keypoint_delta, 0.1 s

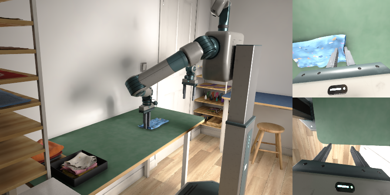R 377 467 1915, -1 100 0, -73 0 68, 80. L 16 603 1575, 1 100 1, -60 2 -80, 25. Base. Camera 1396, 1 24 97, 100 -2 0

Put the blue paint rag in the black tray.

R500500500 L504502504502499503496500495 B500500500
